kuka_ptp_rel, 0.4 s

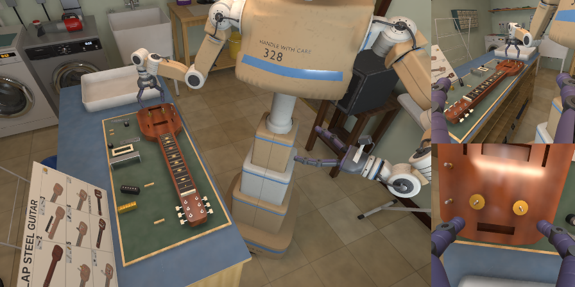R joints 6 18 79 89 7 -113 -47, 106 -639 121, 7 9 -99, 77 -63 0, 89, tips 0 -56 146, 0 50 147. L joints 60 40 -59 70 -72 59 108, 381 127 372, -25 -97 -7, -97 25 0, 126, tips 0 75 146, 0 -74 147. Torso joints 711. Base. Camera 950 72 888, -64 -27 -71, -39 92 -1

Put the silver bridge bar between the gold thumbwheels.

R: PTP_REL {A1 3.40, A2 5.36, A3 2.44, A4 -9.18, A5 5.33, A6 2.62, A7 7.57}
R: GRIP(60.1)
R: SET_thumb({thumb_x 0.0, thumb_y 10.6, thumb_z 0.0})
R: SET_index({index_x 0.0, index_y -15.1, index_z 0.0})
